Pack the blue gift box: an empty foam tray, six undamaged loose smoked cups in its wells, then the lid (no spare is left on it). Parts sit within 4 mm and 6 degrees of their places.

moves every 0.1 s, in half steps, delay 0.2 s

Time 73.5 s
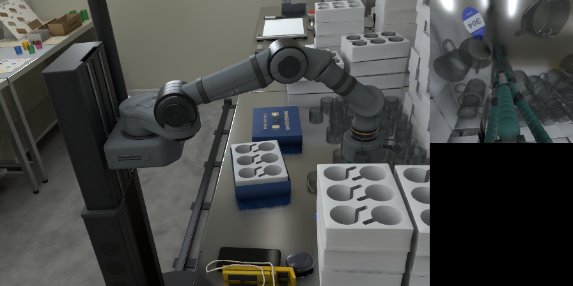C530 R582693488500600500439500579009e533587488

hold
hold
hold
hold
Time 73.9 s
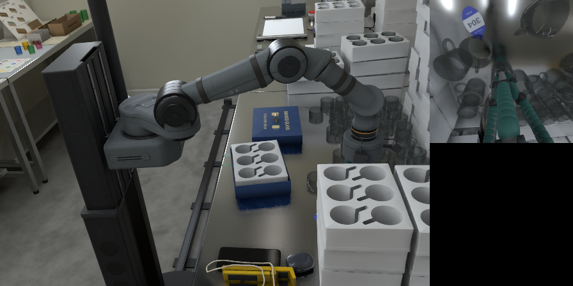C530 R582692488500600500439500579018e533586488

R500486500
R500464500
R500432500
R497416500
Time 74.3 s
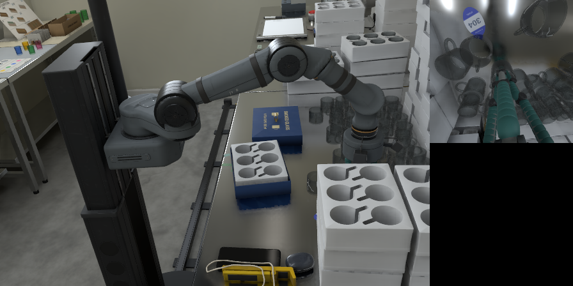C530 R582690488500600500439500579018e532586488

R492426503
R485450505500498500500
R472470510500488500500
R457482515501478501500
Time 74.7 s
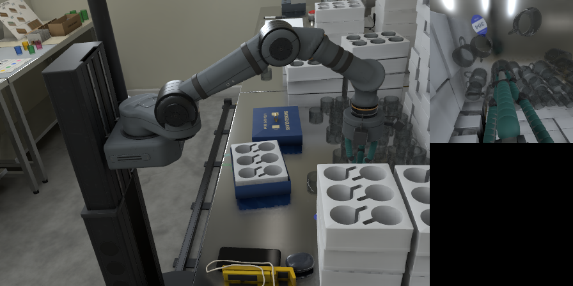C530 R581675489500600500439500579018e528576489

R444492519500472503500
R439498522499468501500
R440500524500464500500
R441500522501464501500
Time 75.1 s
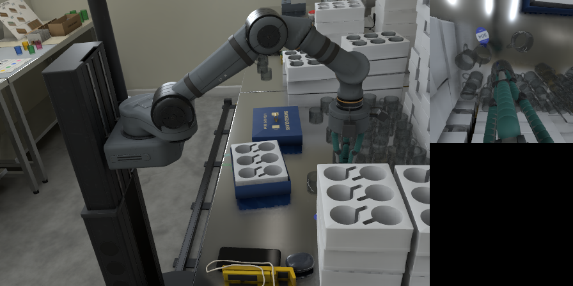C530 R571671492500600500426500567018e521568489

R444500519501466501500
R447500519501466501500
R447500519500464503500
R447500519500464503500
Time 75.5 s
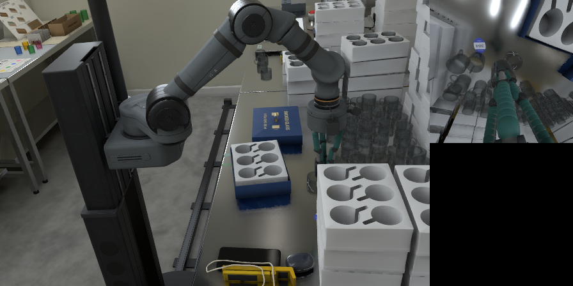C530 R558671497501600500411501545018e513562491

R448500518501466501500e463488502
R448500518500466500500
R446500518500466500500
R446500521501464501500
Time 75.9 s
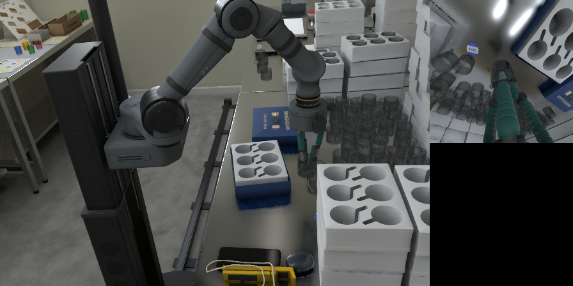C530 R547672501500600500402500519018e505558492

R443500521500464503500
R440500521500466503500
R433500525501466501500
R426502527500466503500
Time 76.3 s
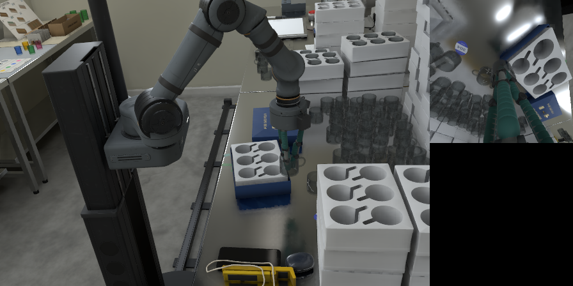C530 R534672506500600500400500491018e497554494

R423504527493472507500
R426504530486478515500
R435504527484482518500
R446506521484484518500
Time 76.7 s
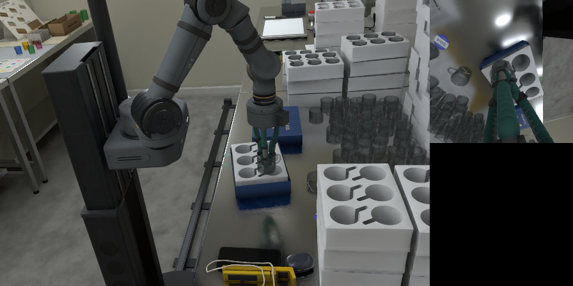C530 R518672511498600496405497468018e490550498

R458504516488490513500
R471502511492494509500
R485502505
R496502502
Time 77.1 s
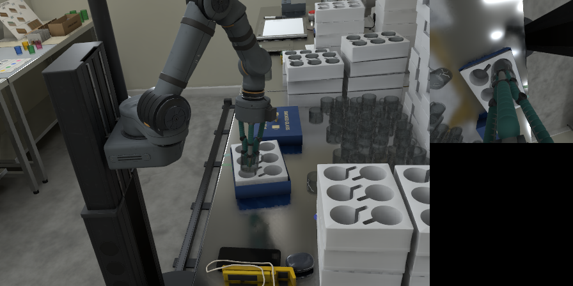C530 R507673516488598485410483460018e490551507

hold
hold
hold
R501510501
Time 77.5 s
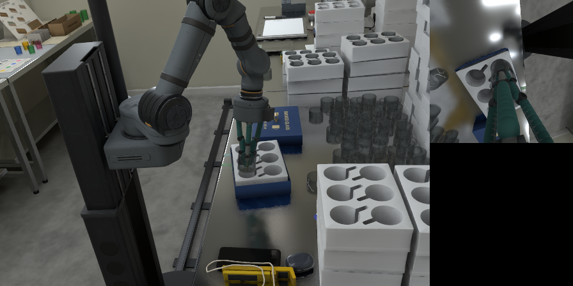C530 R506673516487598484410481460018e491551509

R501520501500502500500
R502518504
R505510507
R504506504
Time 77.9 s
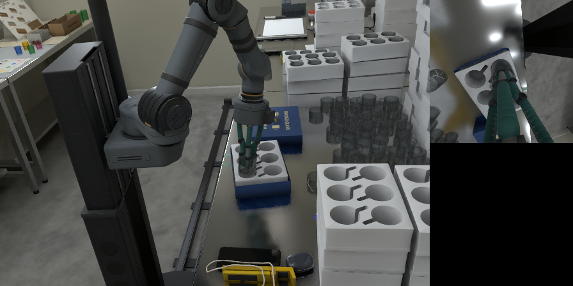C530 R506676517487598484410481460018e492553510

R500508500501500499500
R499508499510500493500
R497508497516500485500
R495506493518500484500
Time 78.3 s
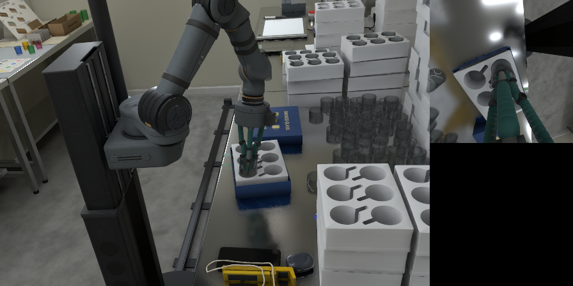C530 R506678518488598485410483460018e493554511

R495510493518500487500
R497524497512500492500
R499534499507500495500
R500538500
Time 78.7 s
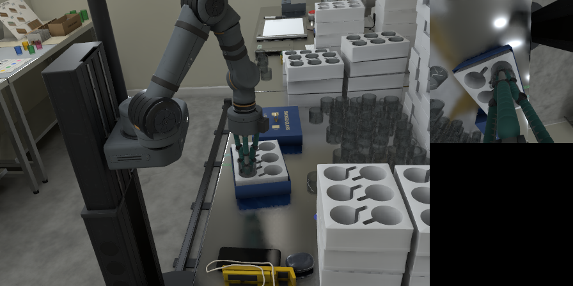C530 R506681516499600498409498459018e488552505

R500534500500500500490
R500522500500500500490
R501508501500500500491
R500502500500500500493
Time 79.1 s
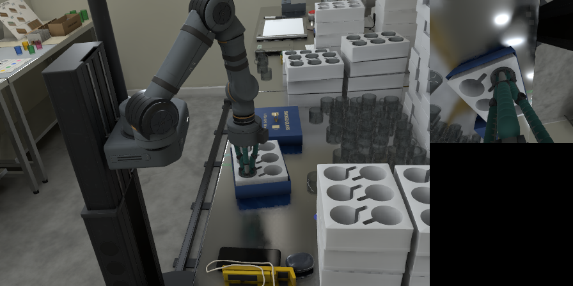C530 R505688516500600500409499459014e491557507

R500500500500500500494
R499500499500500500492
hold
R500500500
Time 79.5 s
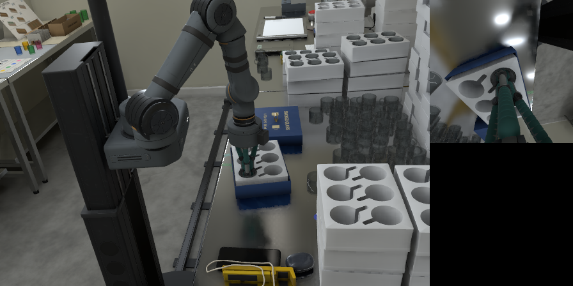C530 R506689516500600500409500459002e492558507

hold
hold
R500482500500496500500
R500462500500492500500
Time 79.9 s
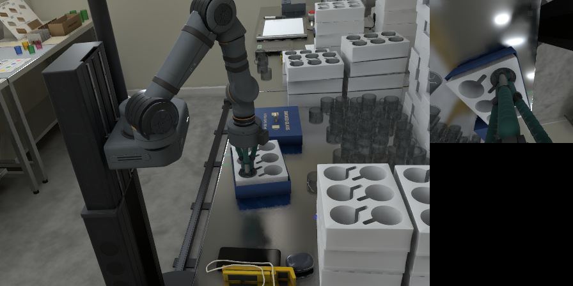C530 R506689516500600500409500459002e492558507

R500442500500486500500
R503430500500482500500
R520442499500484500500
R541464497499488501500
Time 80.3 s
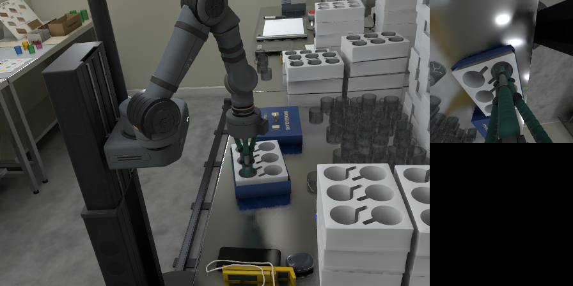C530 R506679516500600500412500452002e487552504

R571484494500486503500
R593494493500482500500
R599496493500480500500
R599496493500478497500e549526496
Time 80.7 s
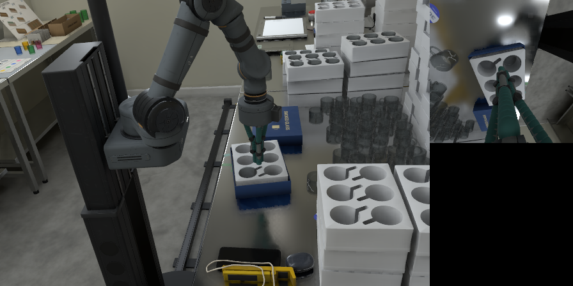C530 R517672515499600500419500442002e487548500

R599496493500476497500
R600494492500474497500
R602496493500474497500
R602496493500474497500
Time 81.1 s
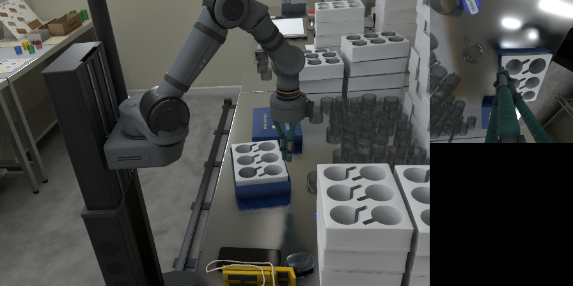C530 R539671514499600500430499429002e500554499

R599496493500474497500
R599496493500474497500
R600496492500474497500
R600496492500474497500
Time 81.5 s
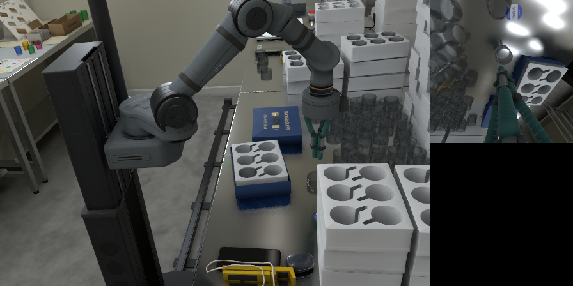C530 R561670512499600500446500416002e513561500

R599496493500476497500
R597496494500480497500
R592496495500482497500
R583496495499484499500
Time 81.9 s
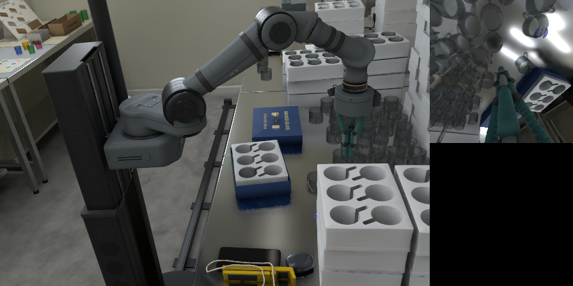C530 R583669510499600501462500407002e528570502

R561496496499490499500
R535498497498496496500
R517498496
hold
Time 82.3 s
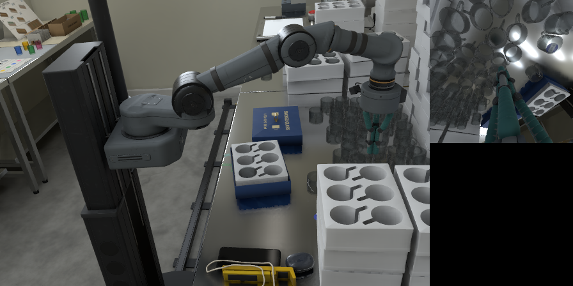C530 R598668509499600500471500404002e540584506

hold
hold
hold
hold
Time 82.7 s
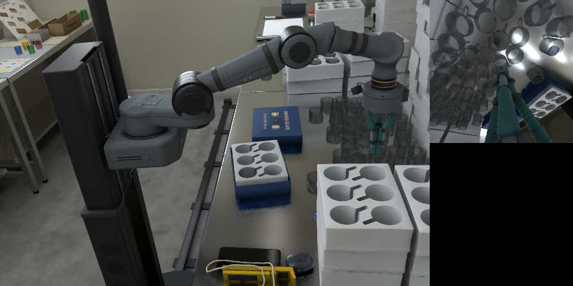C530 R599668509500600500471500404002e541585506

R496516504
R492536512
R489562515
R489580515500500500500
R493582510
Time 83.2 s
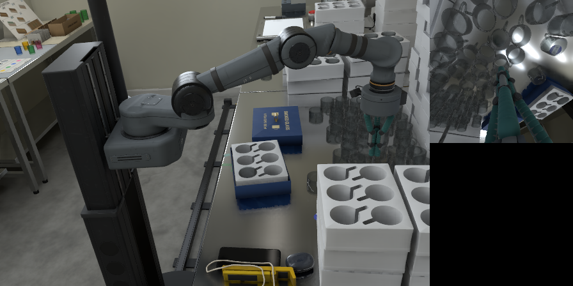C530 R598673510500600500471500404002e541587507

R497572503e506542497
R501548499e503534494
R501528499501500499524
R500514500
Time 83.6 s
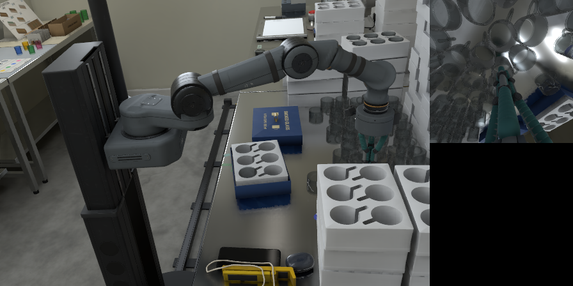C530 R597689512500600500471499404002e542594507

hold
R501502501
hold
hold
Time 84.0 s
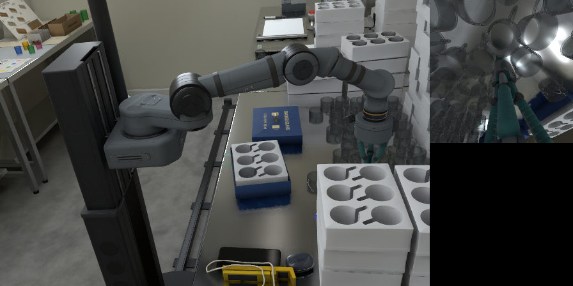C530 R597693512500600500471500404011e542596507

hold
hold
hold
R500486500
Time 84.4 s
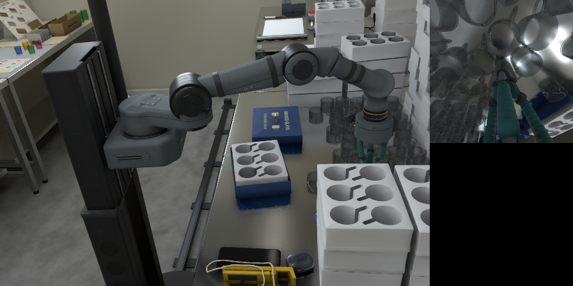C530 R597693512500600500471500404018e543596507

R500464500
R500432500
R496412499
R483420501500496500500
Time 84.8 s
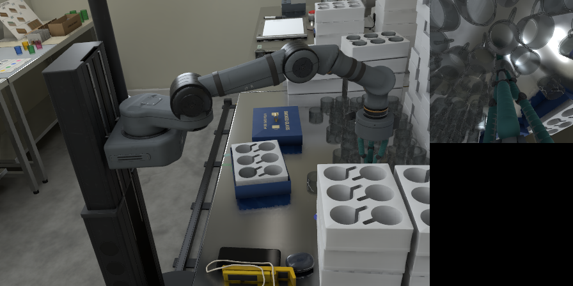C530 R597687512500600500471500404018e541591507

R468444503499492501500
R441470505499482501500
R418488506500472503500
R411496505501466501500
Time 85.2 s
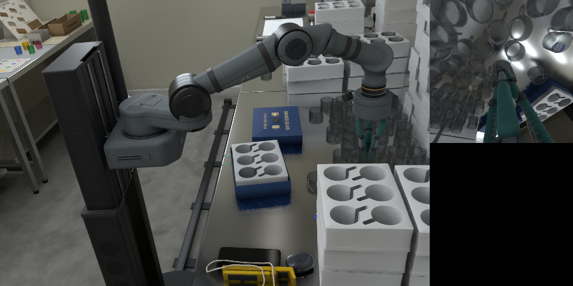C530 R593673512501600500474500403018e537581506

R417498505501464501500e441460484
R421500506500464503500
R422502505500464503500
R421502506501466501500
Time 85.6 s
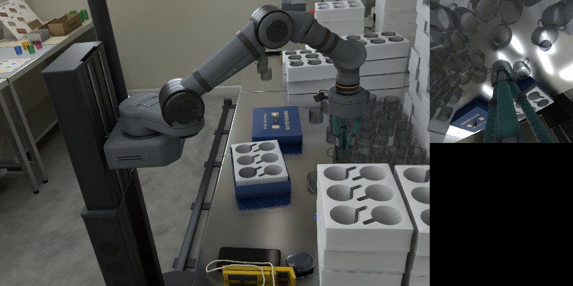C530 R575671514501600500498500400018e524569503

R418500506501466501500
R413500507500466503500
R407500507499468504500
R406502508495474509500
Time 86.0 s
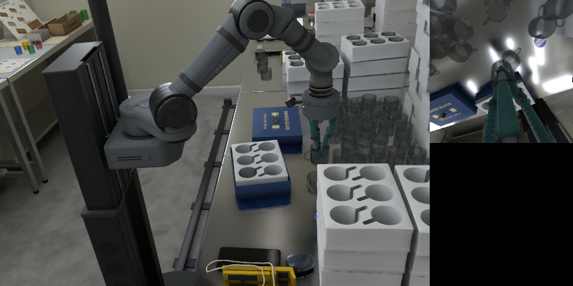C530 R558672515501600500525500403018e513561501

R411506508488480513500
R422508508482484516500
R435506508481488518500
R452504505486492515500
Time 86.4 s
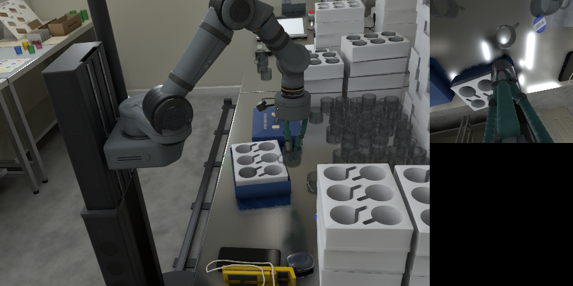C530 R537672517497600495545497411018e503556504

R468504503492496509500
R483502501496498504500
hold
hold
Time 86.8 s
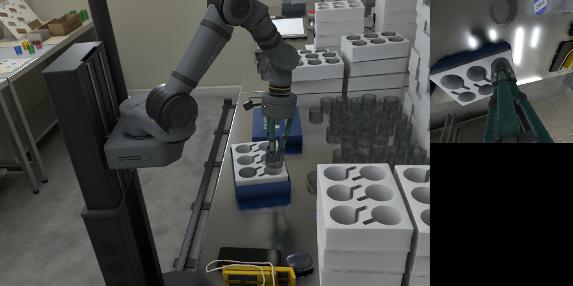C530 R526674518488598485551493414018e502556510

hold
hold
R501512499
R504522496500500503500
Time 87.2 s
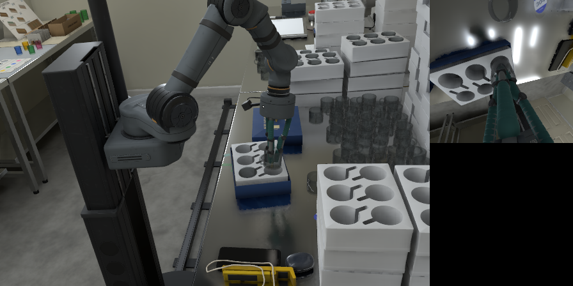C530 R525674518487598484552493415018e503556511

R506520497
R506512503500500500500
R502506504
R499506501503500497500
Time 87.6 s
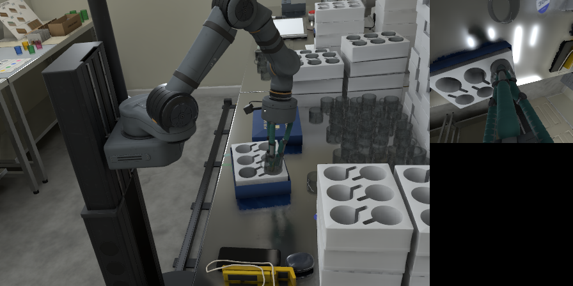C530 R526677517486598484552493415018e505558511

R499508499510500493500
R498508496516500485500e469494466
R497506494518500484500e463494461
R496508496518500487500
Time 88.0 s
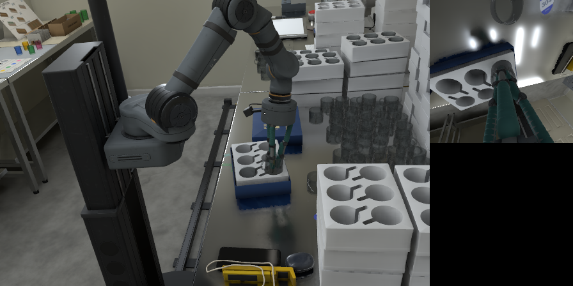C530 R526679518489598487552494414018e504558510

R497522497514500491500
R500534500507500495500
R500538500
R500536500500500500490
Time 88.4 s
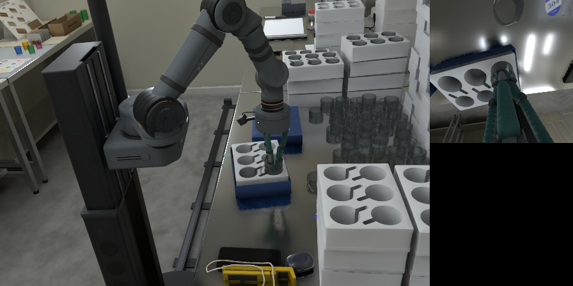C530 R526683517500600499551500414018e499559504

R499522499500500500490
R499508499500500500490
R500502500500500500493
R500500500500500500495
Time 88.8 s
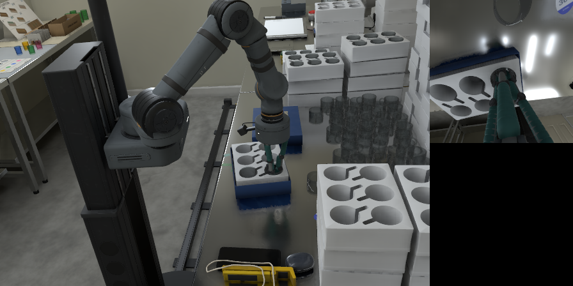C530 R525689517500600500551500414013e502563505

R500500500500500500493
R500500500
hold
hold
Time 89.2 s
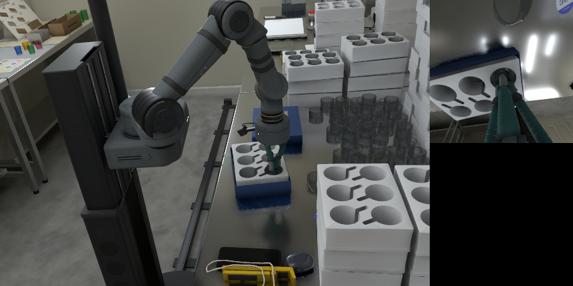C530 R525689517500600500551500414002e502563505

R500482500501496499500
R500460500501492499500
R500438500500486500500
R504428501499482501500
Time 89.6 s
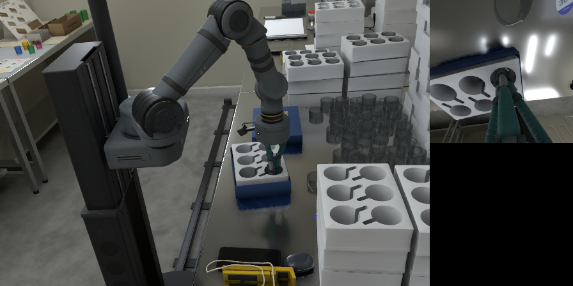C530 R526688517500600500552500415002e501561505

R524442509499484501500
R547466516499486501500
R572484525499482501500
R591492532500480500500
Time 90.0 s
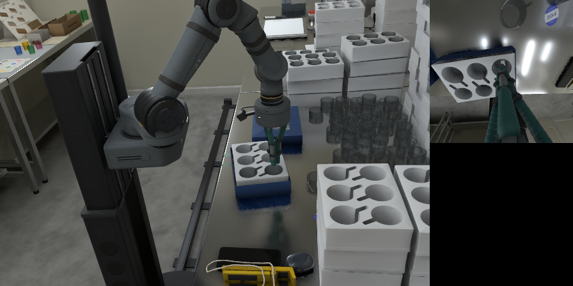C530 R528674518501600500562500421002e496553502

R599494534501478499500
R596492534501476499500
R596492534500474497500
R598494533500472497500
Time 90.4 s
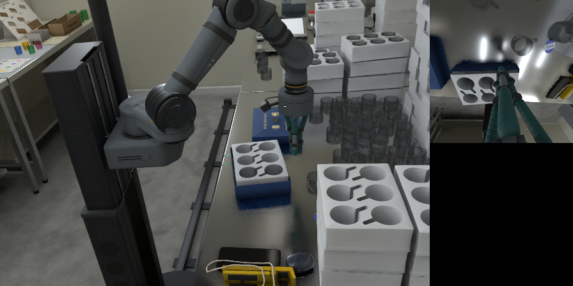C530 R546671524499600500573501431002e507558506

R599494534500474497500
R596494534500476497500
R589494530500480497500
R578494528500484497500
